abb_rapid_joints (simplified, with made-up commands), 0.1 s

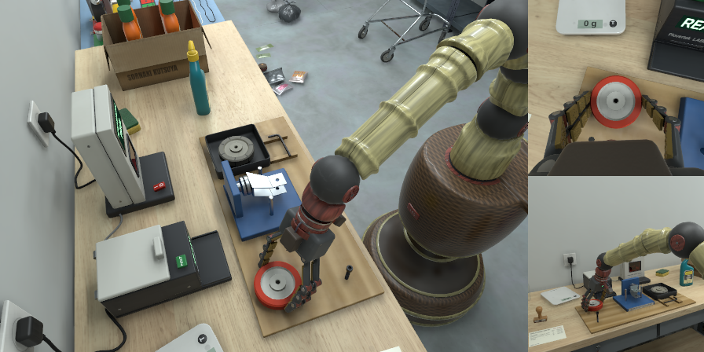R joints -16 20 25 70 0 40 0, 777 213 33, 40 12 -91, 27 -96 0, 98. Torso joints 48. Camera 890 508 754, -19 -61 -77, -94 33 -3
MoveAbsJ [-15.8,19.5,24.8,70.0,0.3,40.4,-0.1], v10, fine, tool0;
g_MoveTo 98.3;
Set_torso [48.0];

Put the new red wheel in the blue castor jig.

MoveAbsJ [-15.8,19.3,24.5,69.9,0.1,41.0,0.0], v20, fine, tool0;
g_MoveTo 88.8;
